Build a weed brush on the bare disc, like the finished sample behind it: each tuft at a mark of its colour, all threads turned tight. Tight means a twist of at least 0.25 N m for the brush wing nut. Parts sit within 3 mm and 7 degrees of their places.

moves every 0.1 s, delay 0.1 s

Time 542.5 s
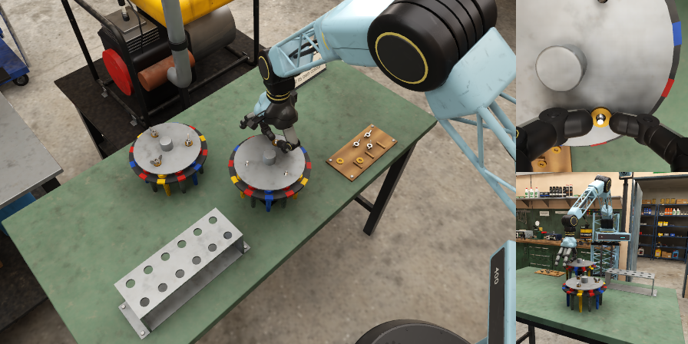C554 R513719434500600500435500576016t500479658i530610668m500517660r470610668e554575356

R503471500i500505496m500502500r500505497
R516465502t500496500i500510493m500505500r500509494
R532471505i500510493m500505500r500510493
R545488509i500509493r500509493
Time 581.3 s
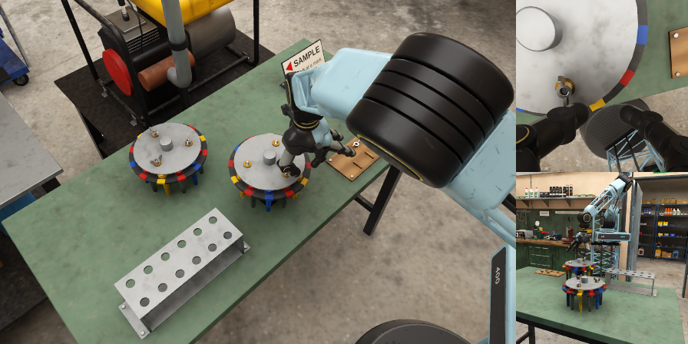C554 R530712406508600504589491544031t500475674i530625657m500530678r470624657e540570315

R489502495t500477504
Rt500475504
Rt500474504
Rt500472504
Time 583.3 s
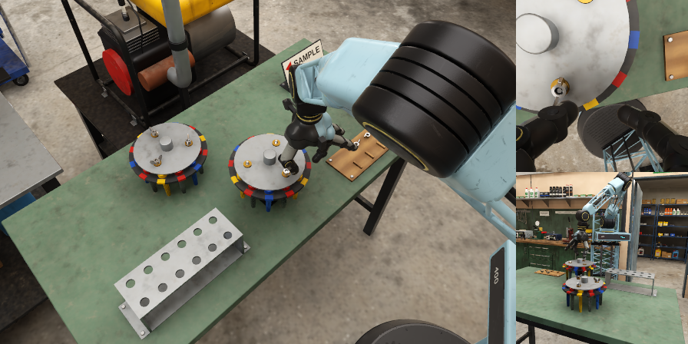C554 R533707411507600504587492549033t500468677i530625657m500524678r470624657e544567317

R530496531500483500500t500508499m500495500
R530504533500481500500t500506499m500496500
R527508528500481500500t500505500
R524510523500481500500t500505500
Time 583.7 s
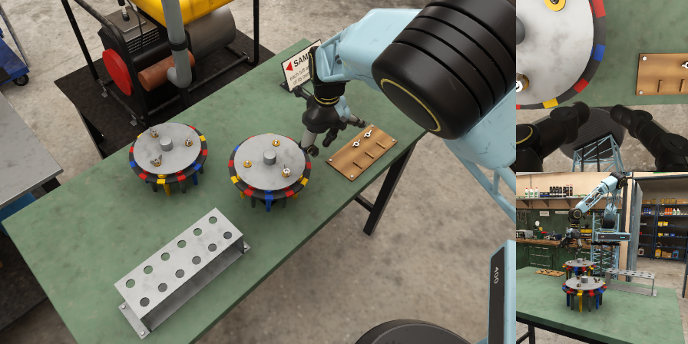C554 R545707423506600506572492569019t500476676i530625657m500518678r470624657e550564330

R523513523501481500500t500502500i500499501m500497499
R522515524501480500500t500506498i500495504m500490496r500496504
R522515522501481500500t500501500i500500501m500499500r500501500
R521515522500481500500t500501500i500501499m500503501
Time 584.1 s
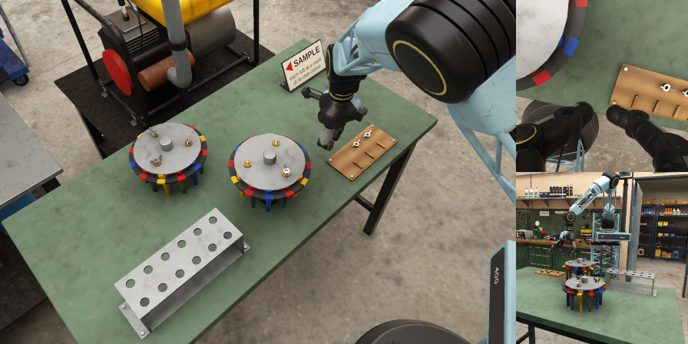C554 R555713433504600507547491588009t500481675i530622659m500513676r470624658e556565342

R521516522500481500500
R521516523500481500500
R522515522501481501500
R522514522501481501500
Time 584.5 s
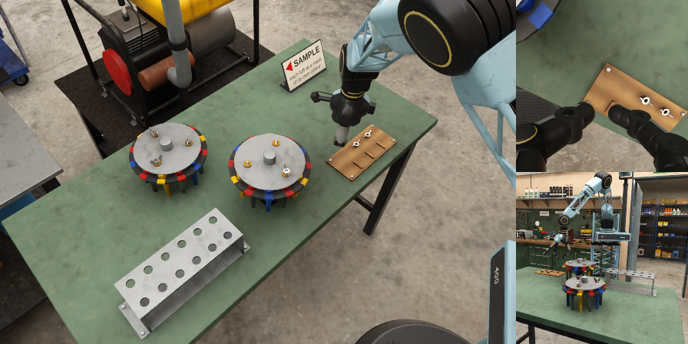C554 R563719441503600508525492596014t500480676i530624657m500517678r470624658e563566356

R522515523500481501500e520506531
R521515523500481500500
R521516523500481500500
R522515522500481500500
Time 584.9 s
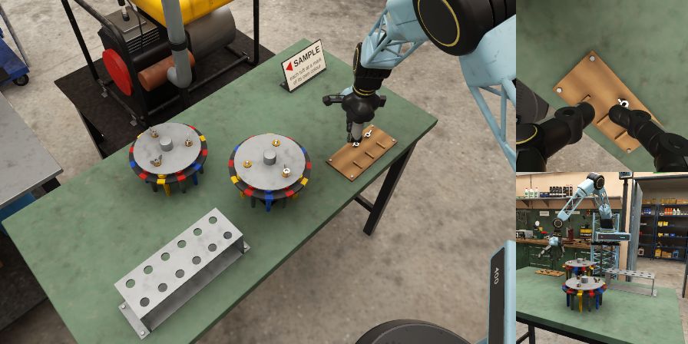C554 R573727451500600508494492600014t500480676i530624657m500518678r470624658e571569368

R522515522499481501500
R521515523498481501500
R522516523498481500500
R522516523498481499500
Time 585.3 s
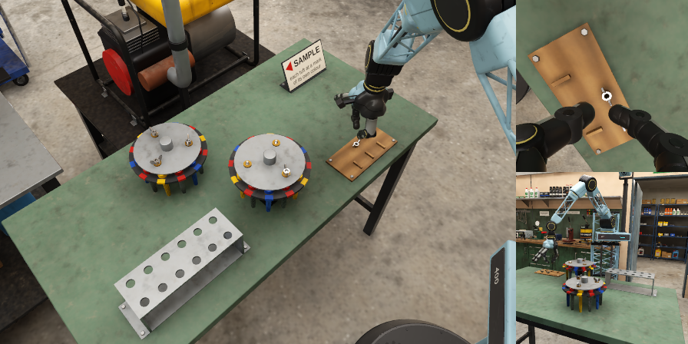C554 R581732459498600505471495595014t500480676i530624657m500518678r470624658e581574381

R521515523499481499500
R521515522499481500500
R521515522499481500500
R521515522499482499500
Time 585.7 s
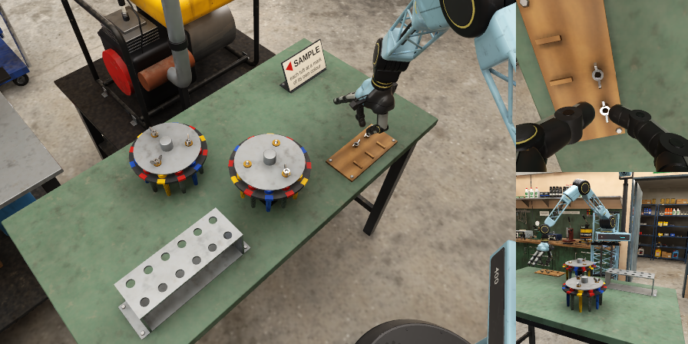C554 R589739468498600502446497584014t500480676i530624657m500518678r470624658e590581391

R517513519499484499500
R512509513499489499500
R507504508499494499500
R504502503
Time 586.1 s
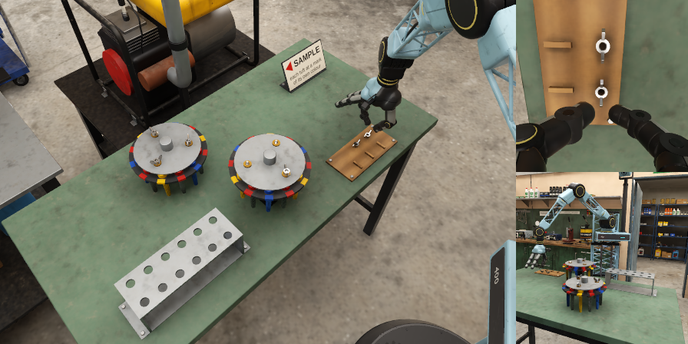C554 R595743474500600500432500574014t500480676i530624657m500518678r470624658e594587397

R501500501500499500500
hold
hold
R499500499
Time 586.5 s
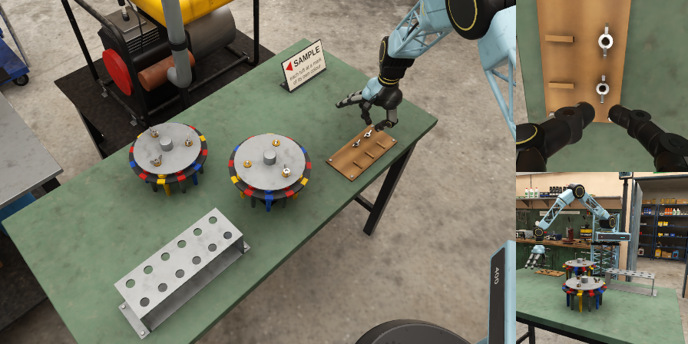C554 R595743475500600500432500573014t500480676i530624657m500518678r470624658e595587397

hold
hold
R499500500
hold
hold
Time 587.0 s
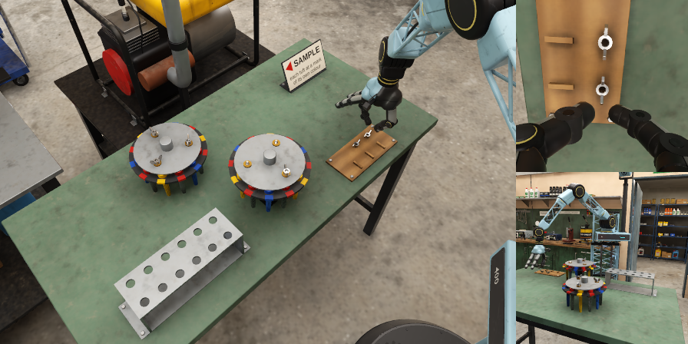C554 R595743474500600500432500573014t500480676i530624657m500518678r470624658e594587397

hold
R500507499500501500500
R500515499
R500519500500501500500
R500516500t500501500m500499500
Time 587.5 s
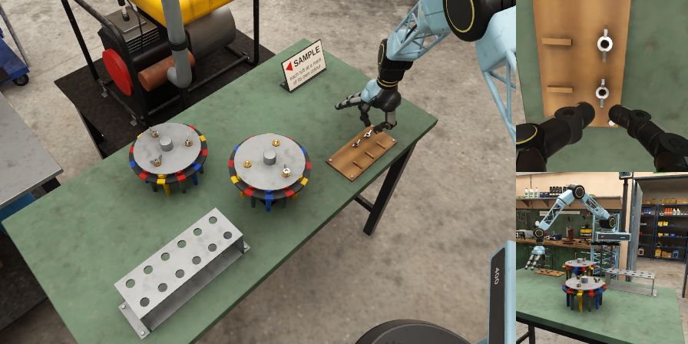C554 R595747474500600500432500574014t500480676i530624657m500518678r470624658e594590399

R500509499t500504500m500495500
R500504499
Rt500504500m500495500
Rt500504500m500495500
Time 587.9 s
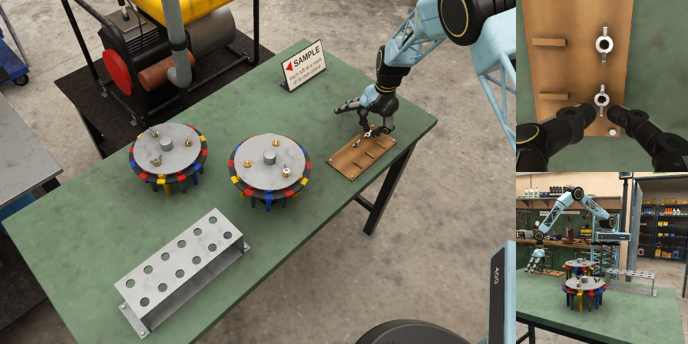C554 R595750474500600500433500574008t500483676i530624657m500514678r470624658e594592400

Rt500504500m500495500
Rt500504500m500495500
Rt500499500m500499499
R500499500t500503499i500498502m500494497r500499500
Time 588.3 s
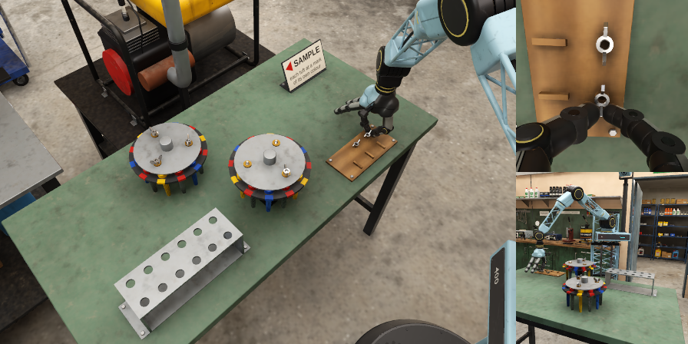C554 R595750474500600500433500574001t500486676i530624657m500510679r470624658e594592400

R500498500t500506497i500493506m500489494r500496504
R500494500t500509496m500486494r500492507
R500481499i500492506r500492506
R497468498i500492506r500491506e496479486
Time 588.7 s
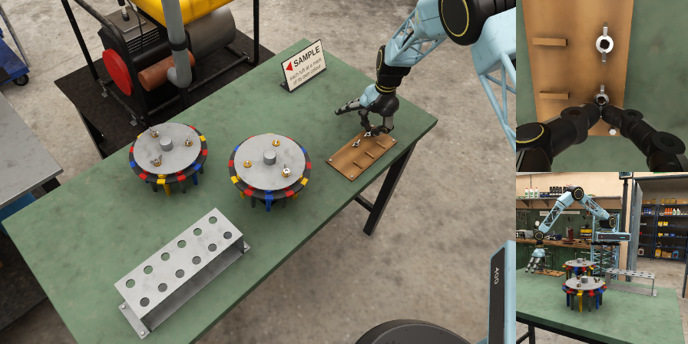C554 R595749474500600500433500574000t500486675i530619662m500509677r470618663e594590399

R484461491500497500500t500508497i500492506r500493505
R469463483500495500500i500492505r500492505
R458468477500493499500i500492505r500492505
R454472474500492499500i500492505
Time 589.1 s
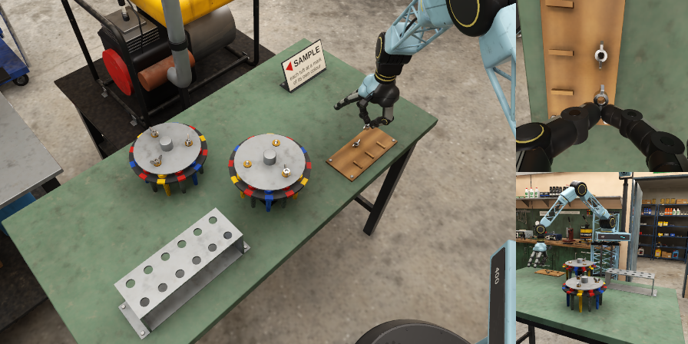C554 R585733469500600501428499570000t500487675i530608669m500509677r470607671e589578389

R452475473500492500500i500492505r500494503
R452476473499492500500i500492505r500495503
R452476473499492500500
R451476473499492500500i500496502r500495502
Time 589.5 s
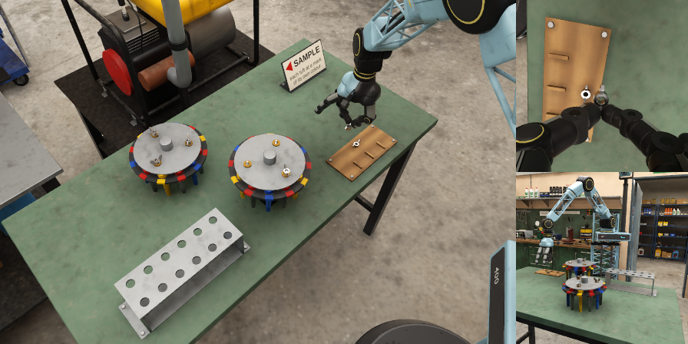C554 R565723458500600500421500561000t500487675i530599675m500509677r470600674e581570378

R451475473500492500500r500498501
R452475474500491500500
R452476474500492501500i500498500r500498501
R453477473500492501500e487489474
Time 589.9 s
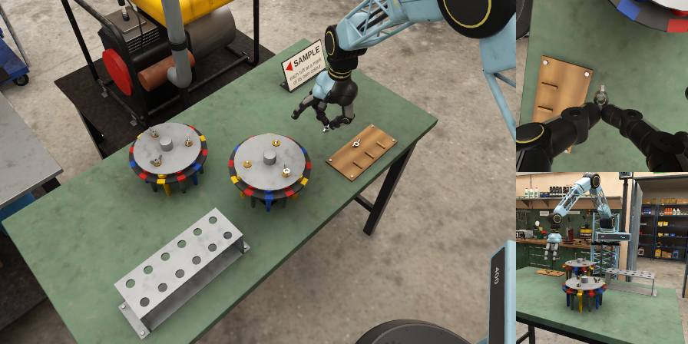C554 R545713447499600501414499552000t500487675i530597676m500509677r470598675e576565367

R452477473501491501500i500498501r500498500e487490474
R451479472501490502500e488491476
R450485472500489502500r500499500
R449491472500487502500
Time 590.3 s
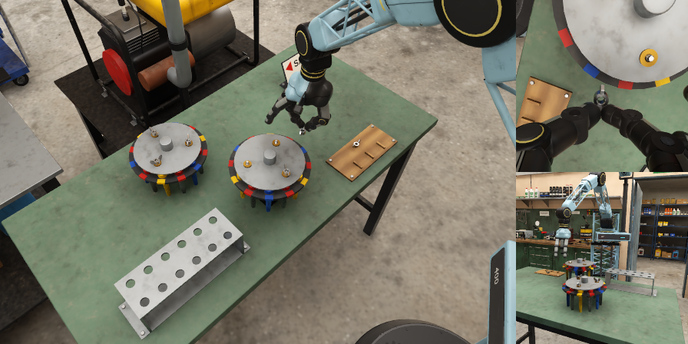C554 R525704436497600502408497539000t500487675i530595676m500509677r470596676e570561357

R448496471500485502500
R448499471501485502500
R449502472501486502500
R452505474500488503500
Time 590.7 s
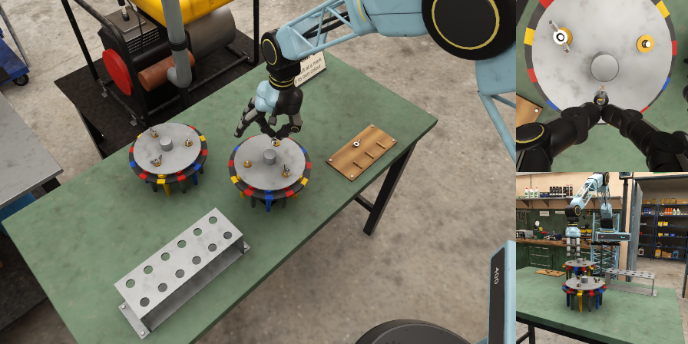C554 R507704426495600502403495522000t500487675i530595677m500509677r470595676e564563352

R464509480500492503500
R478510488
R490507494
hold
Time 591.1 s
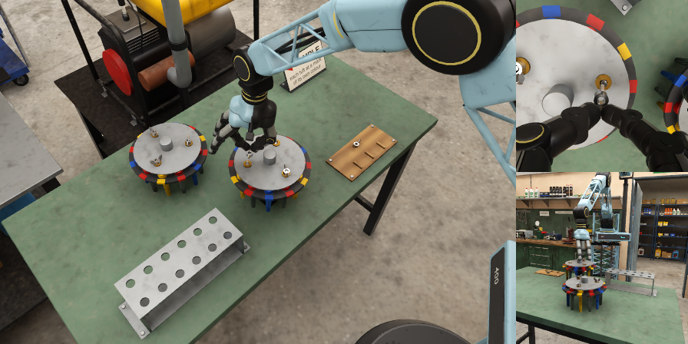C554 R493707419492600501401492513000t500487675i530595677m500509677r470595676e560566351

R501500500500500501500
hold
hold
R500505498
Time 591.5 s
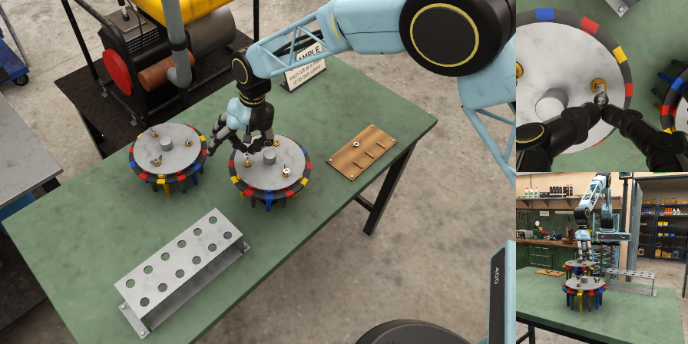C554 R493707419492600501401492513000t500487675i530595677m500509677r470595676e561565352

R500509497
R500511498
R499509499
R500507500
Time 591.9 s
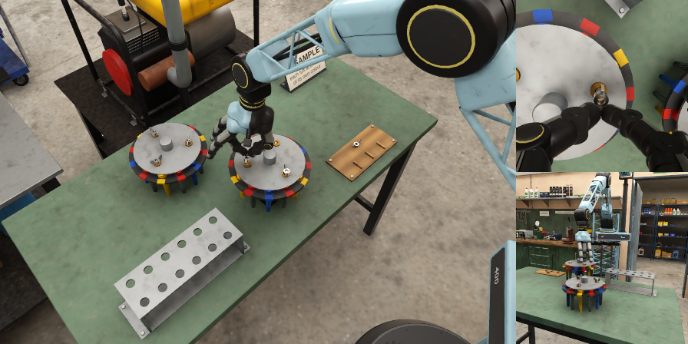C554 R493711418492600501401492513000t500487675i530595677m500509677r470595676e559567352

R500505500
R500503500
R500502500500502500500
R501501499500508500500
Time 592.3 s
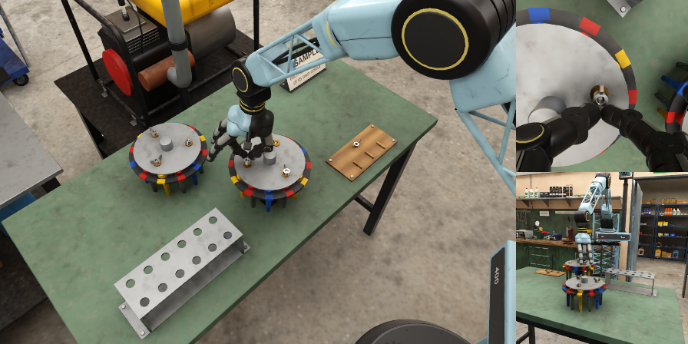C554 R493712418492600501401492513000t500486675i530595677m500509677r470595676e559568353

R502501499500515500500
R502501499500520500500
R502501498500521500500
R502501498500521500500
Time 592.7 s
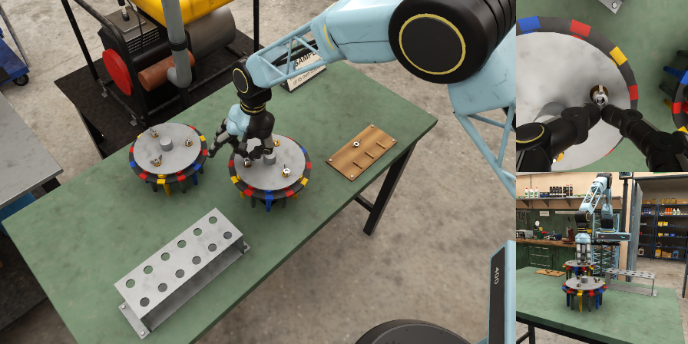C554 R494713418492600503407491537000t500487675i530595677m500509677r470595676e557568349

R502501498500520500500
R502501498500520500500
R502501497500520500500
R502501497500521500500
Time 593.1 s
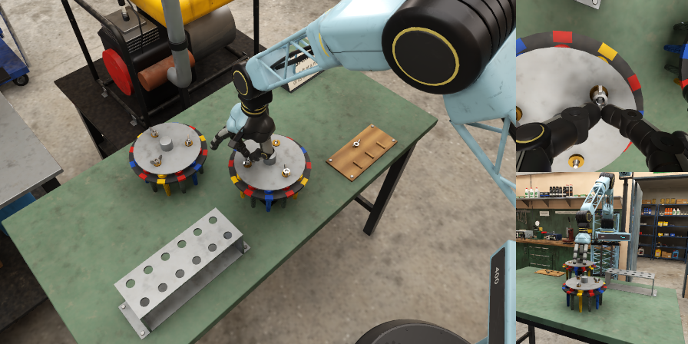C554 R495712418493600505419491558000t500487675i530595677m500509677r470595676e554568345

R501501497500521500500e489504484
R501501497500521500500
R501501496500520500500
R501501496500520500500
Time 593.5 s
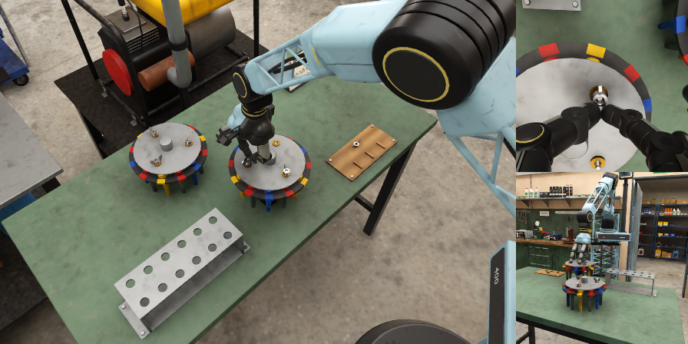C554 R495712417495600507443491581000t500487675i530595677m500509678r470595676e550569339

R500501497500520500500
R500501496500521499500
R500501497500519499500
R499501497500512500500
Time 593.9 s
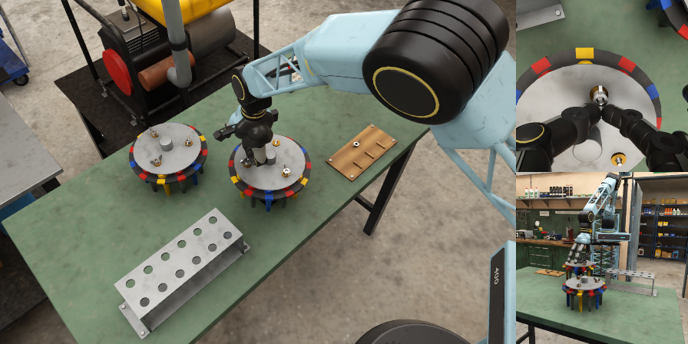C554 R496712416497600508465491593000t500487675i530595677m500509678r470595676e546570334

R499501498500505500500
hold
hold
R499499499t500506497m500491496
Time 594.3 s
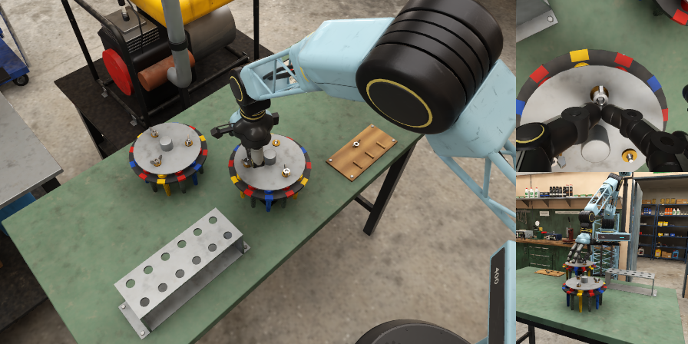C554 R496712416498600509472491596000t500487675i530595677m500509678r470595676e546571334

R499498498t500502499m500497499
R498498497t500499500m500501500
R496498496
R492499495t500498500
